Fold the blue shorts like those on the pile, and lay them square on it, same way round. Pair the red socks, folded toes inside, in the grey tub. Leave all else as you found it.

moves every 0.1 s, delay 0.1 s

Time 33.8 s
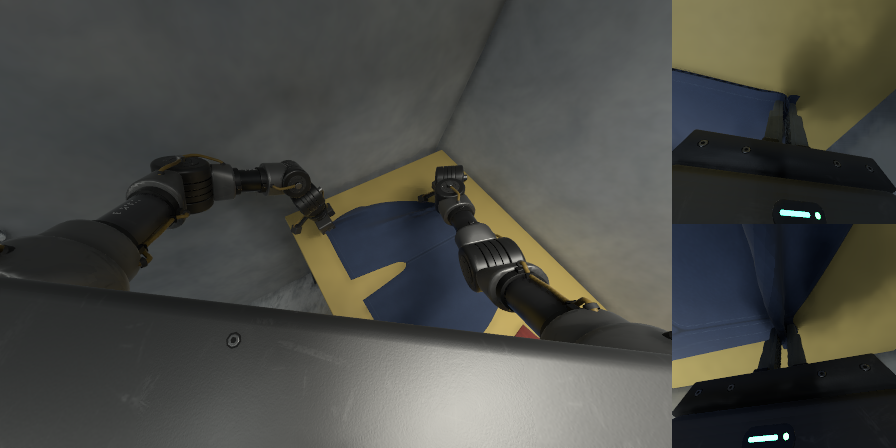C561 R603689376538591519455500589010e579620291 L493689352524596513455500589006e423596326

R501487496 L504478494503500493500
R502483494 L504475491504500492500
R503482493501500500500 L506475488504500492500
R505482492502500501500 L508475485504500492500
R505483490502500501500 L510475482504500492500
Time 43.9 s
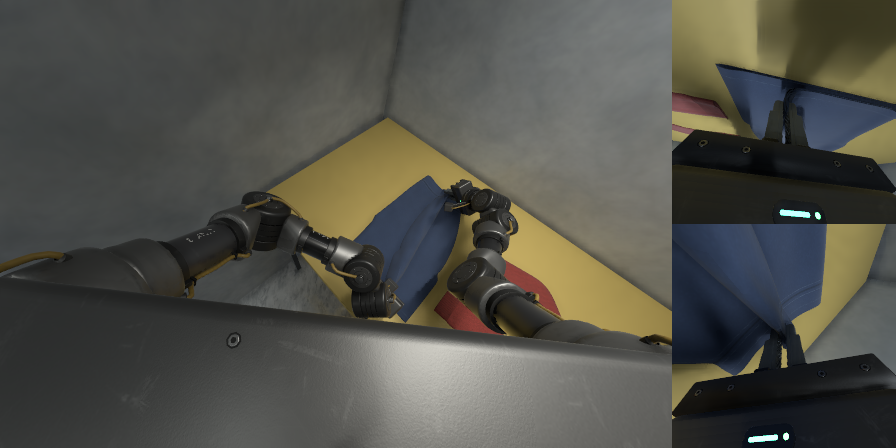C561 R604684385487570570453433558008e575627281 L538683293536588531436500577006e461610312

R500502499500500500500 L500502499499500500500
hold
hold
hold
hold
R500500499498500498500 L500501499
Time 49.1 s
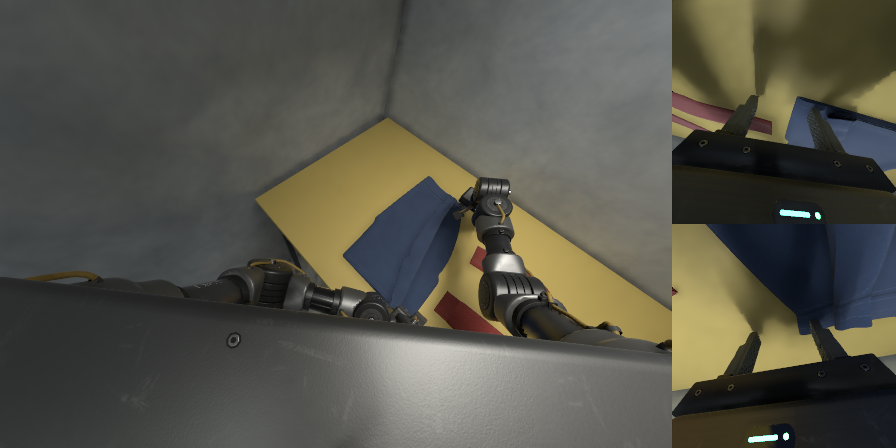C561 R621688363526594522436500577070e588628276 L556688272542588523436510577070e461631284

R498492501499500500500 L498494502
R497484503499500501500 L496488504
R495474506499500501500 L494480506
R493471507498500502503 L492477509500500500503
R492476508498500502500 L489480513
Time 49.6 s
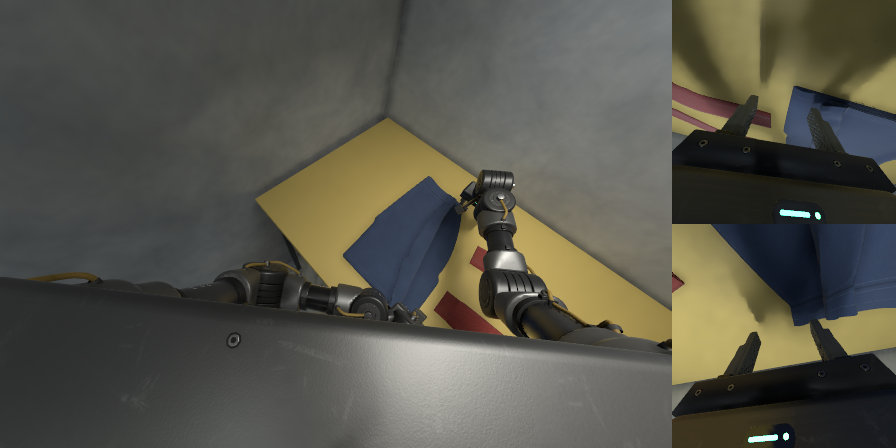C561 R620681365525594521436500577070e588627277 L554682273542588523437510577070e459632283

R491487507497499503500 L486486516500500501500
R489496504496496502500 L485491518501501502500
R487498502496493501500 L485492518501502502500
R484499498496490501500 L484494518502503502500
R482499496496488501504 L482494519503504503504
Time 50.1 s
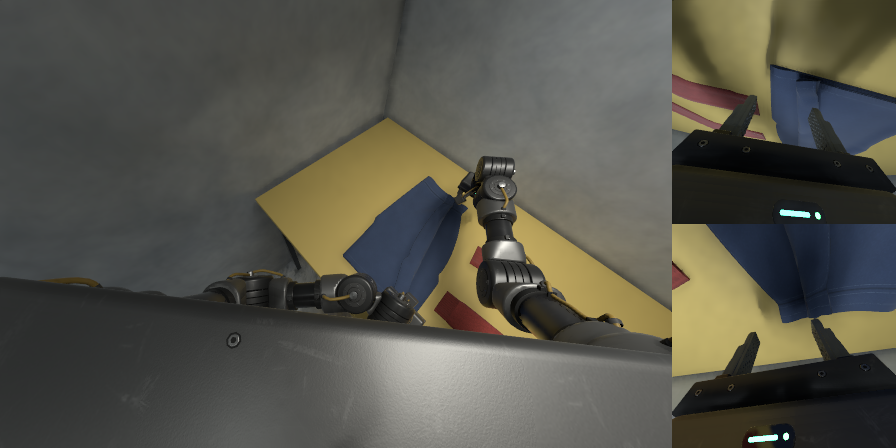C561 R615675367521596517431502572073e587625281 L547676282541588523438509578073e452636278

R480499493495486501500 L482494520503505504500
R478499492495484500506 L481496521503505505500
R477499491495483500500 L481497520503506505500
R476499490495482500500 L481496521503506505504
R476500488495481500500 L480497522503507505500
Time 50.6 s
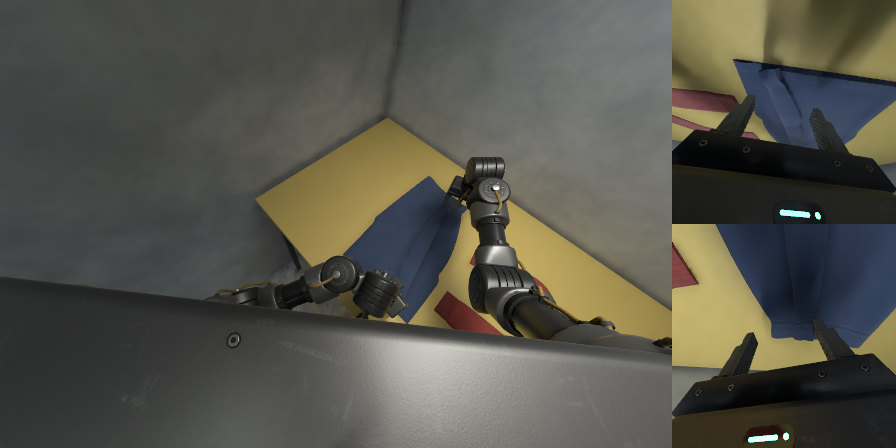C561 R604675364516598514414507551079e584627279 L538674292537590523446500584081e448639270

R476499488495480500503 L480497521504507505500
R476500488495480500500 L480497521504507506500
R477500489495482500500 L481498521503507506500
R486500493497489500500 L489499513
L496500505e498501496
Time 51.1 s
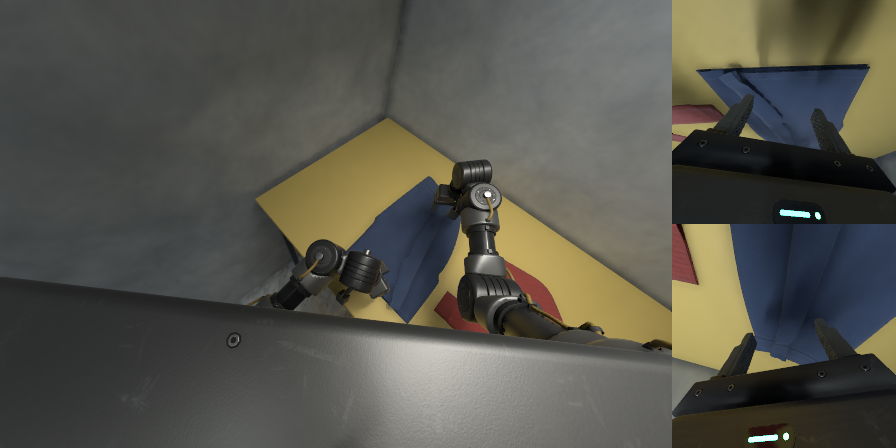C561 R592675358512599511402510520082e578630276 L528672303532592524457492590081e453641259

R499500499499499500500 L499500501501500501503e492502499
R493500497498494500503 L494500506501502502500e496502495
R485500493498488500503 L488499514502505503500e503501491
R486500493498489500503 L488499513502505503500e502500493
L494499506e497501497
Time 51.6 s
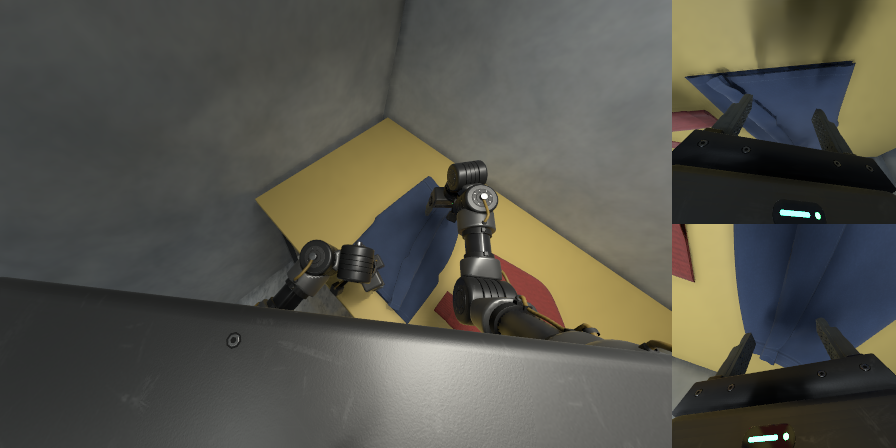C561 R588675356511599510401510507085e576631275 L525672307530592524462489592084e452641256

R499500500 Le493501499
R495501498499496500500 L496500506500501501500
R488500495498490500500 L490500513501504503503e502499495
R486500494498490500500 L488499514501504503500e501500496
Le495501498
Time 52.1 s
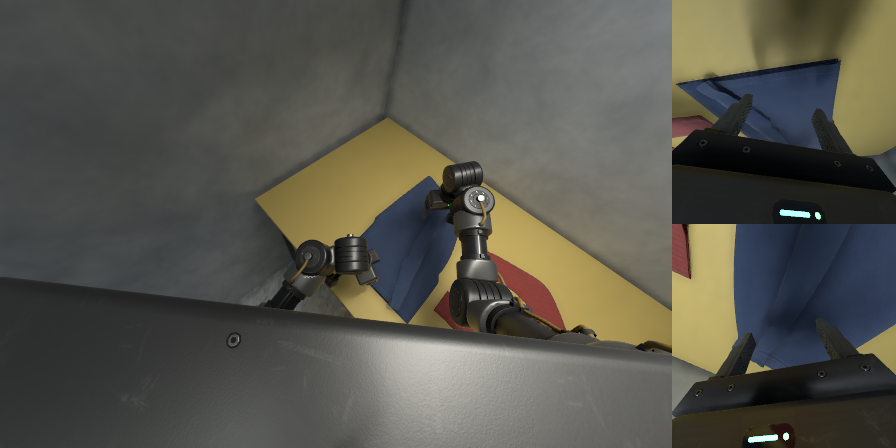C561 R584675354510599509401511497085e574632274 L522672311528593523466487593085e452641254

hold
Le490501501
R499500499500498501503 L499500503500501500500
R491500496499492501500 L492501510500504502500
R485501493498488501500 L488501514501505503500
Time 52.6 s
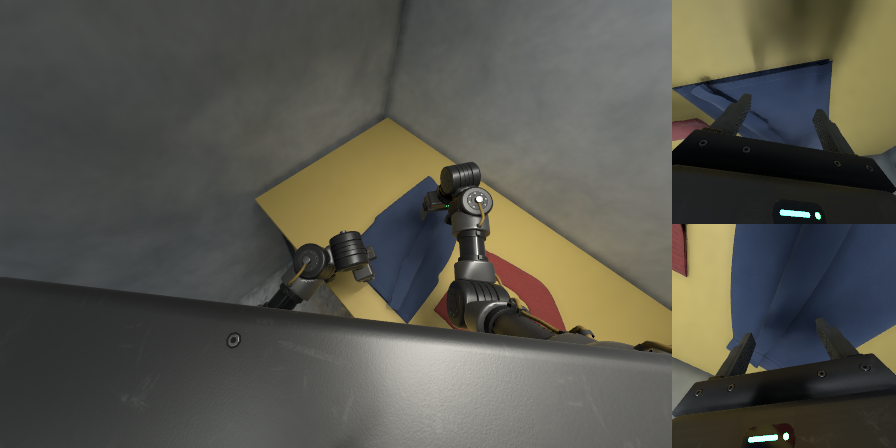C561 R583675354509599508401510493085e573633273 L520672312528593523468486594087e450642253

R488500495498491500500 L491500510501504502500e500500501
Le495501501
R499500500500499500500 L499500502500501501503
R497501498500497501500 L495500508500503502500e500500503
R496501498500497501503 L490500514500505503500e504499504
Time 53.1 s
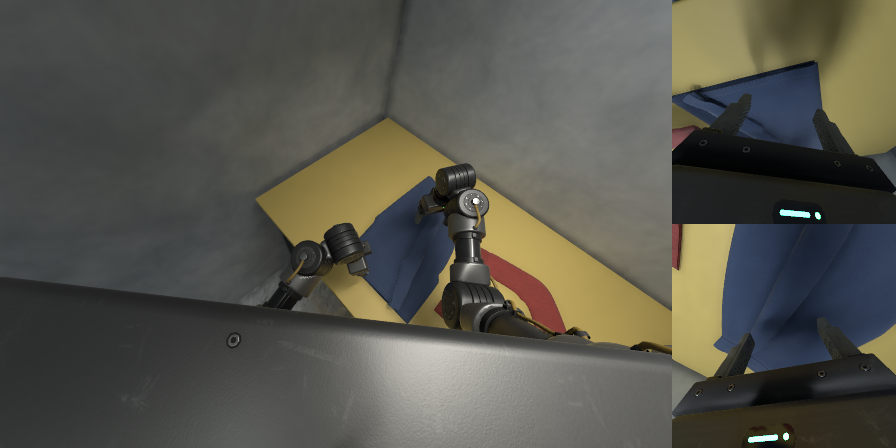C561 R579675352508599507402509482088e570633272 L517672316526594522474485595087e451642253

L490501512500504503500e503499503
Le501499502
R500500500
L500500500500500500500
hold
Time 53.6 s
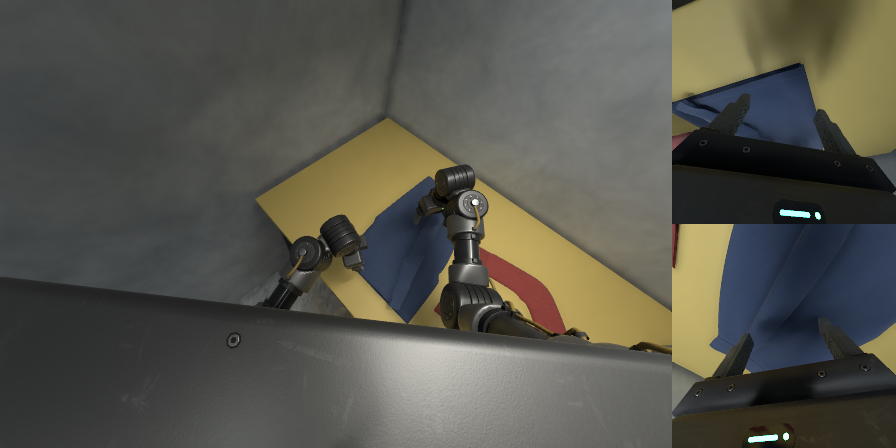C561 R578675352507599508403509479091e569634272 L514673320524595521479484596090e453641254

hold
hold
hold
Le496501501
hold
R499500500500499499500 L499500501500501501500e495501502
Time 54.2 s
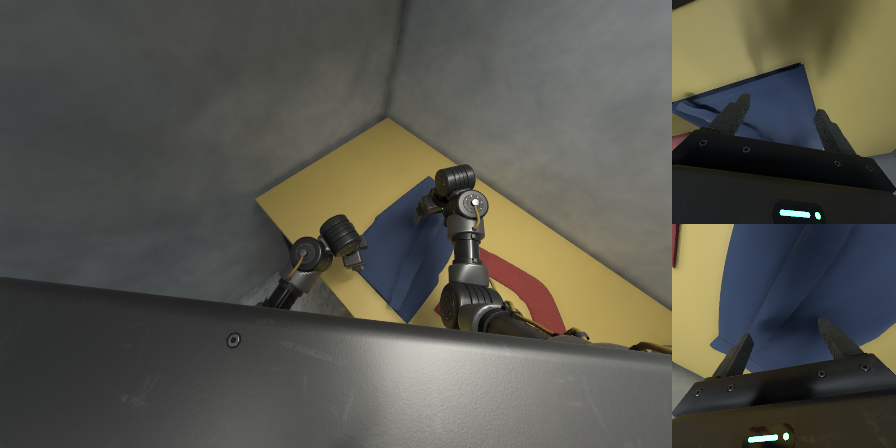C561 R578675352507599508403509479091e569634272 L514673320524595521479484596090e452641254

R498500500501497499500 L496500505500503502500e500500504
R497501499502496499500 L495500508499504502500e502499504
L497500506
hold
R500500500500499500503 L498501501500501501504e495501504
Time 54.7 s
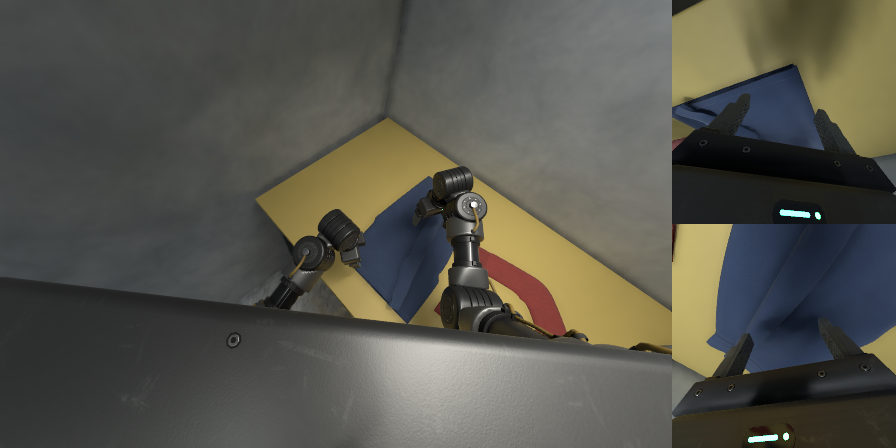C561 R577676351508599510404510476091e569634270 L513673322523596519483485597090e452641255

R496501499502496500500 L492501510500504503500
R493502498504493499500 L488502516499507504500
R494502498503494499500 L491501513499506503500
Le498499506
R500500500500499500503 L499500501500501501503
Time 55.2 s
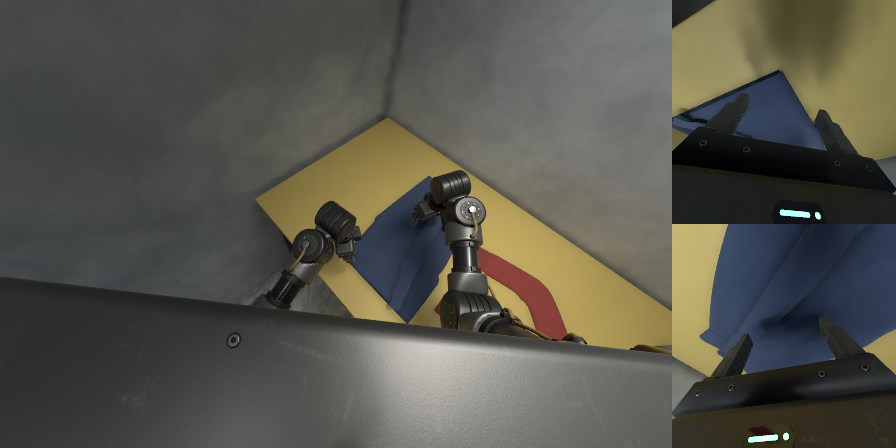C561 R575676351508599514406512469094e569635268 L510673327520597516491486599094e454641258

R495502498501495500500 L493501510500504503500
R490504496503491499500 L486502519499508505500
R491503497503492499500 L488501518499507504500e502497516
Le497498511
R500500500500499500503 L499500501500501501503
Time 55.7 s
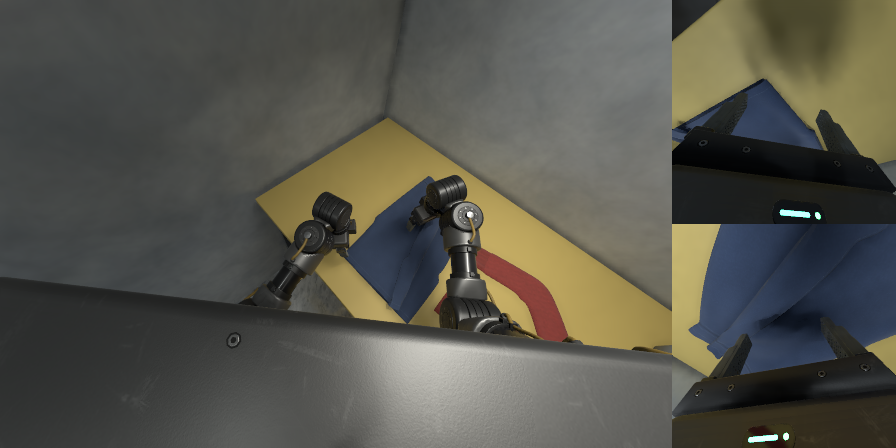C561 R573677350508598517409514461097e569637265 L506674333517598513500486599097e454640263

R497502497500496500500 L495500506500503502500
R491504495501491499500 L489501516499508504500
R486505492500487499500 L485502523498510505500
R485505491498486499500 L485502523498510505500e502494522
R485505490496485499500 L487501521498509504500
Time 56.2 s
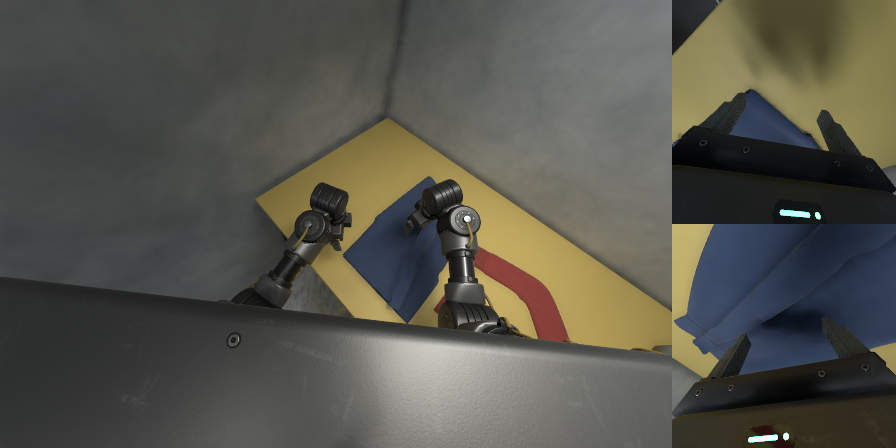C561 R569679347507598518415515449100e568638263 L502675339512599510512489599100e454638269

R483505489495485499500 L487501519499508504500
R483506488494485499500 L488500519499508504500
R484506488493486499500 L488501519499508504500
R485508489493488500500 L487501522498509503500
R487510489493489501500 L486501524498510504500
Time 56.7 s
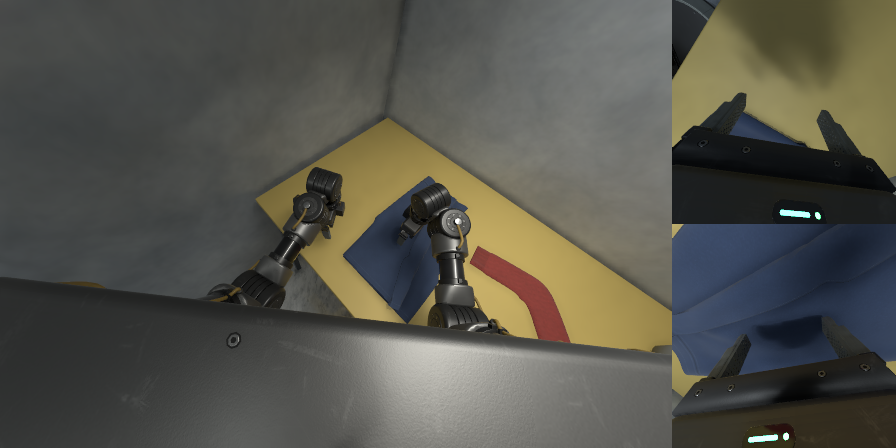C561 R561681343505599511430511430100e562638262 L496675348507600506525492596100e455635278

R490513489494491502500 L486501524497511504500
R494514489494493502500 L486501523497510504500
R497513490495495502500 L489501520498508503500
R498511493496496501500 L492500516499507503500
R499507496 L495499509
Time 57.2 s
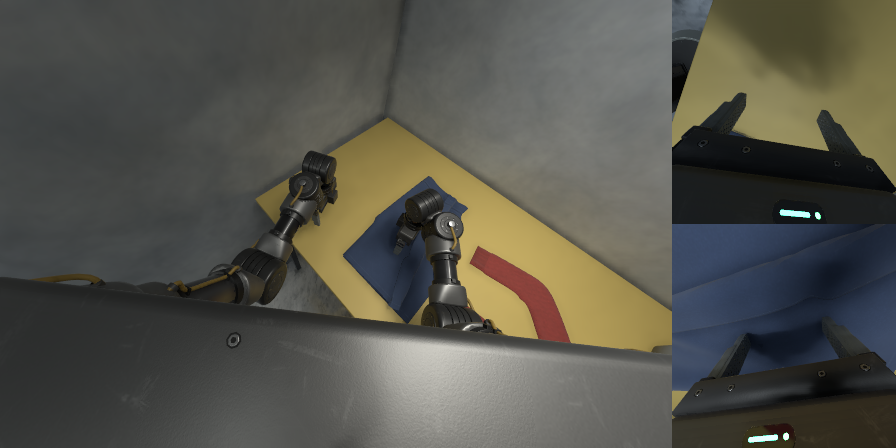C561 R557688337501600501442501419100e559638262 L489676361501600501543499590100e456630289

hold
L499500500500500500500
hold
hold
R502500497500500501500
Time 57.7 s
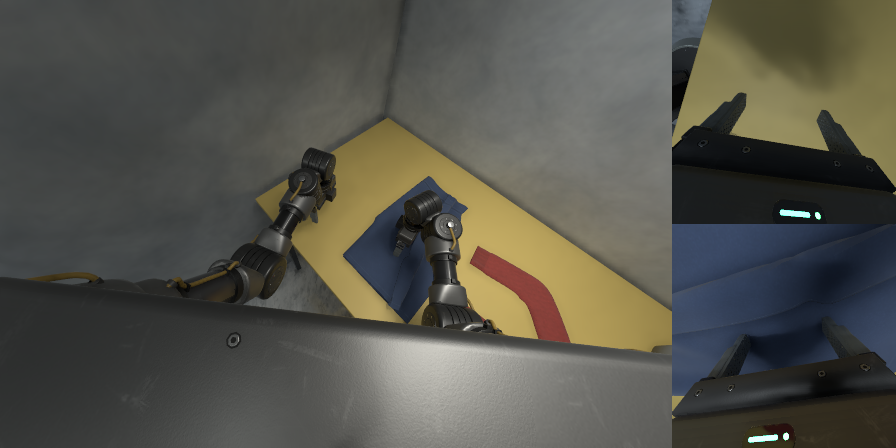C561 R557689336501600500442500418100e559638262 L488676362500600500545500589100e456628292

R506500495
R510500492501500501500
R513500490502500501500
R515500489
R515500489501500501500
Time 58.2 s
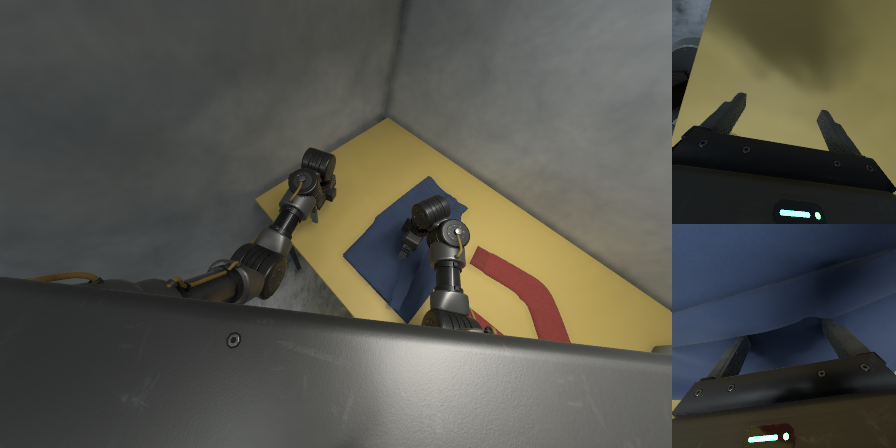C561 R560689333499600501442500418100e558639258 L488676362500600500545500589100e456628292

R515500489
R515500488501499500500
R515500488501499500500
R515500489501499501500
R515500489500499501500
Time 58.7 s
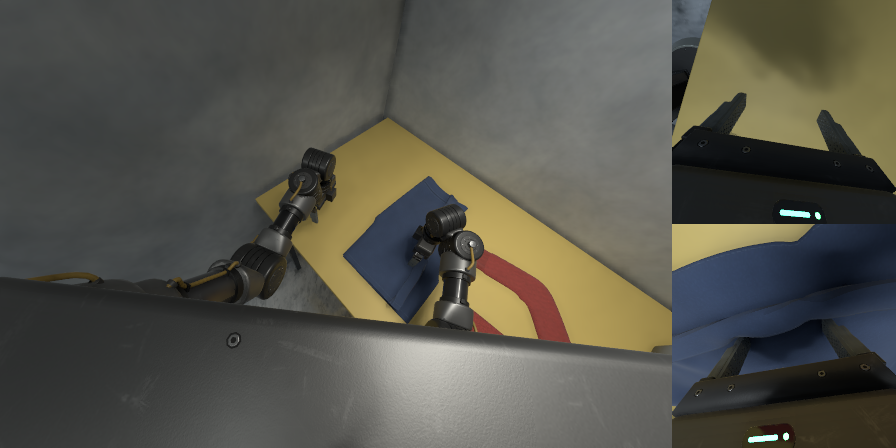C561 R569689327498600503443501418100e557640253 L488676362500600500545500589100e456628292

R514500489500498500500
R511500491
R508500493501499500500
R505500496
hold
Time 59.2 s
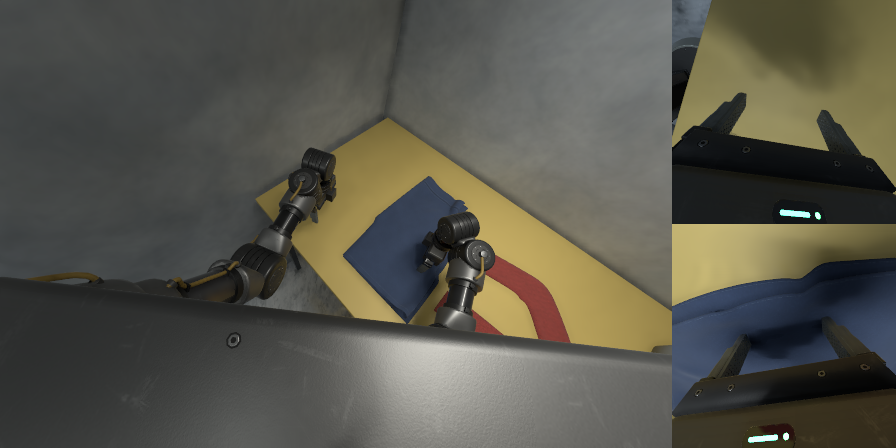C561 R574689323497600504445501417100e555641250 L488676362500600500545500589100e456628292

hold
hold
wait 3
R500498500 L500498500
R500492500e499491503 L500492500e500492501
R500483500e499482503 L500483500e500482501
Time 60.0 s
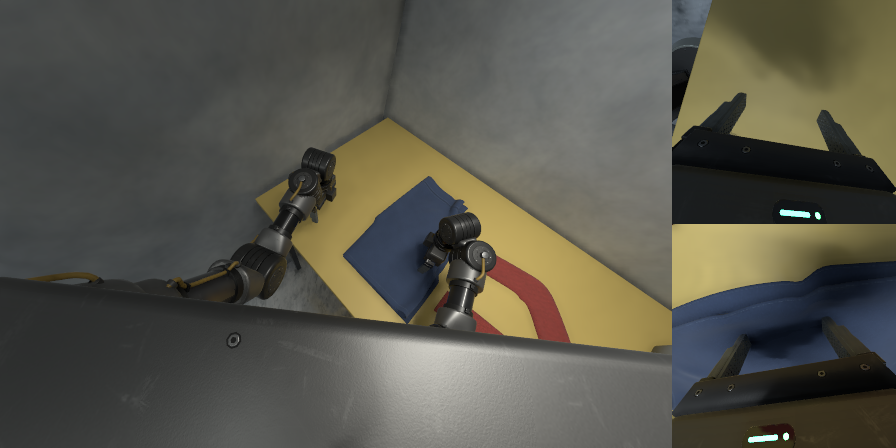C561 R575689322497600504445502416100e555641250 L488675362500600500545500589100e456628292

R500475500e499476502 L500475500e500476501
R500473499e498476501 L500473499e500477501
R500474500e498477501 L500474499e500477500
R499478500e501477500 L500478500e500477500
R499487500e504482499 L500487500e500481500
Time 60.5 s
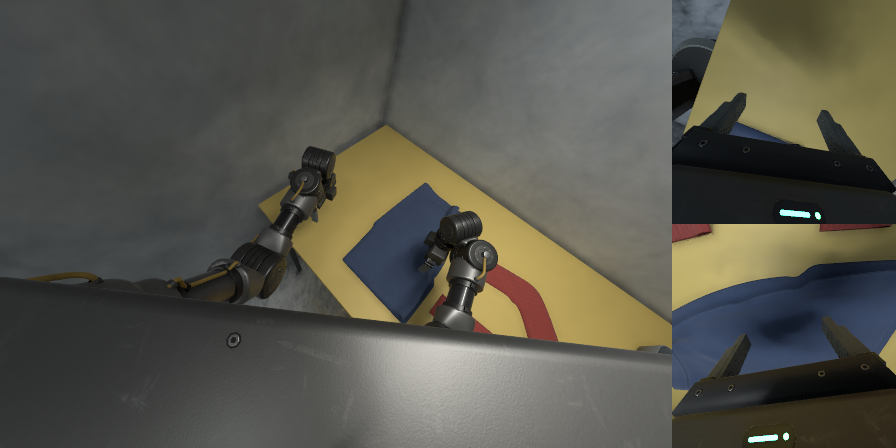C561 R575688323497600504445502417100e554642251 L488674362500600500545500589100e456629292

R500495500e504491499 L500495500e500490500
Le500498500
hold
hold
hold
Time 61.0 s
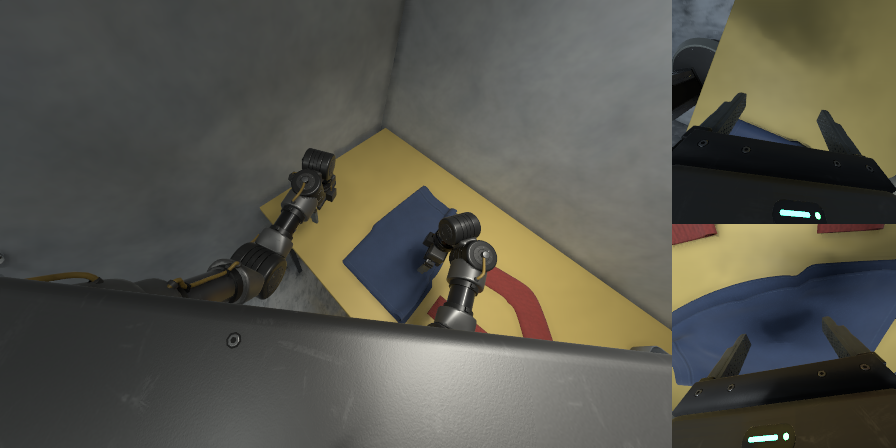C561 R575689323497600504445502416100e555641250 L488676362500600500545500589100e456628292

hold
R499500500500499500500 B500500499
L501500500 B500500497
R498500501 L503500500500501500500 B500500495
R498499502 L505499500 B500500492
R497499503500499500500 L506499500500501500500 B500500490
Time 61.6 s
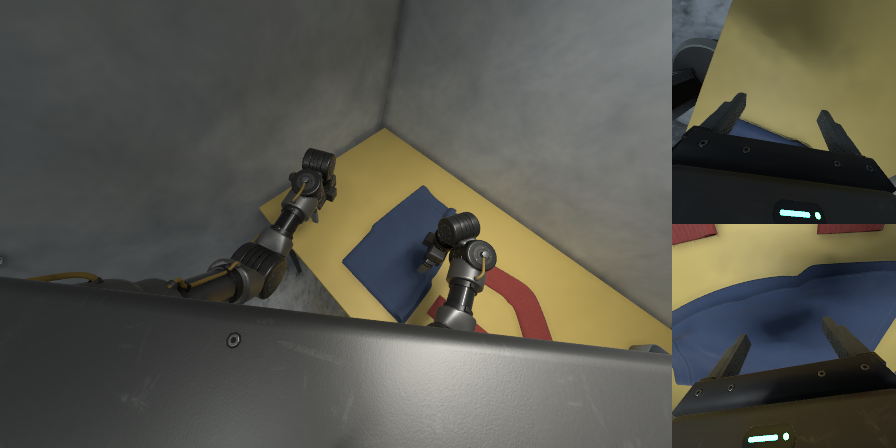C561 R574689323497600504446502416100e555641250 L489676362500600500545500589100e456628292

R496500503 L506500500500501500500 B500500487
R493500504500498500500 L506500500 B500500486
R492500506500498500500 L506500500500501500500 B500500484
R490499507500497500500 L505499500500501500500 B500500483
R489500508500497500500 L504500501500501500500 B500500480
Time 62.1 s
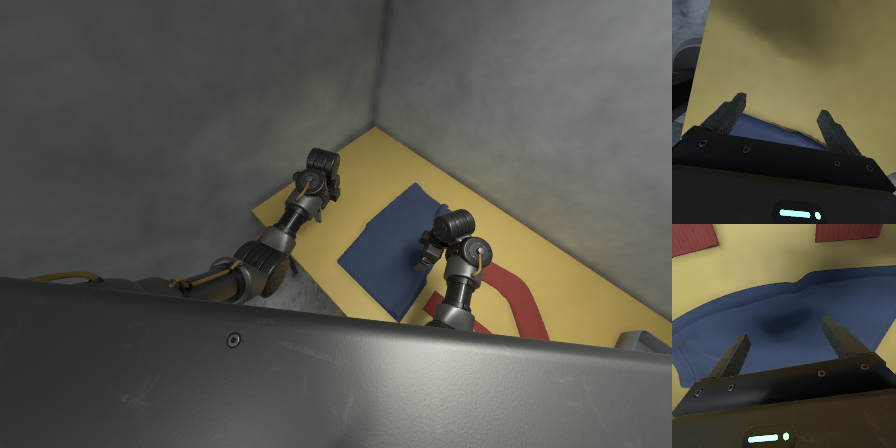C561 R571689325497600504448501415100e555641252 L491676362500600500547500588100e457627293

R487500509500496500500 L504499501500501500500 B500500479
R486500509500496500500 L504500500500501500500 B500500478
R484499509500496500500 L503500500 B500500477
R483500509500496500500 L502500500 B500500476
R482500510500496500500 L502499500500501500500 B500500475
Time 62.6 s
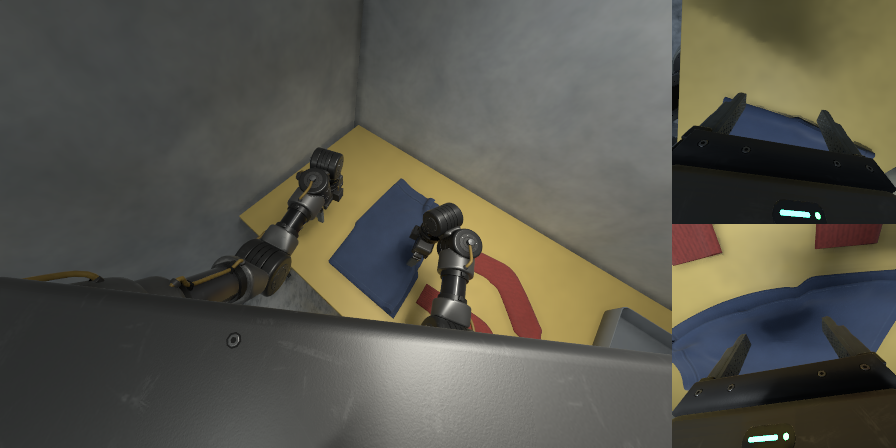C561 R566689329497600503453501412100e556640254 L493676362500600500548500588100e459627293

R482500511500495501500 B500500475
R481500510500495501500 L502500500 B500500475
R480499510500495500500 B500500475
R479499510500495500500 B500500474
R480500510500495500500 B500500475
